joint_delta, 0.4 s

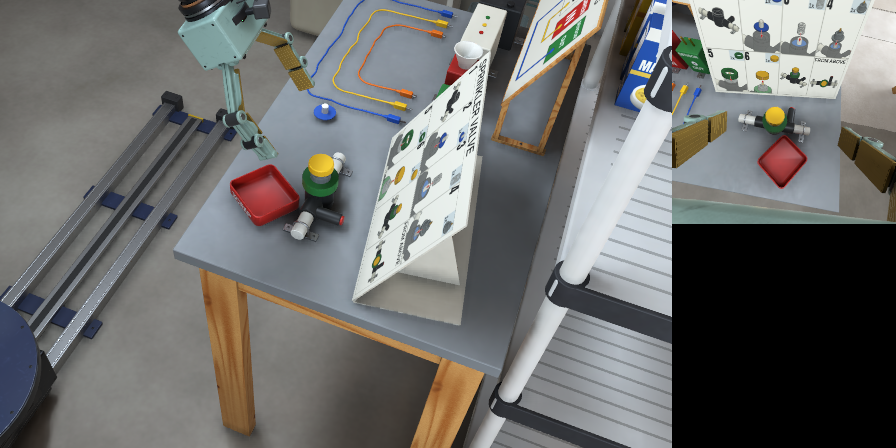R joints -37 40 118 -107 19 -42, 751 415 208, 55 2 -83, 5 -100 1, 176. Torso joints 228. Camera 1111 -443 1083, -18 60 -78, 93 36 6

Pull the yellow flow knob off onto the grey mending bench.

R497501500481504517501
